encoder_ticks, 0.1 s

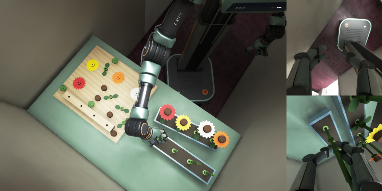R joints 30 27 58 53 -88 -135, 585 -356 162, 17 47 -86, -54 78 32, 0, tips 0 -10 145, 12 8 147, -12 4 145. L joints -59 3 114 0 -55 93, 55 254 -12, 0 3 -100, 1 -100 -3, 39, tips 0 29 145, 12 -28 147, -12 -28 147. Torso joints 908. Base. Camera 628 -448 1168, -25 1 -97, 2 100 1
2390,2351,2712,2650,1049,516,0,0,-10,145,12,8,147,-12,4,145,1380,2077,3343,2044,1423,3106,39,0,29,145,12,-28,147,-12,-28,147,908,0,0,2048

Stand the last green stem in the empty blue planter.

2392,2345,2686,2645,1066,498,0,0,-6,143,12,2,145,-12,5,145,1380,2077,3343,2044,1423,3106,40,0,29,146,12,-28,147,-12,-28,147,908,0,0,2048
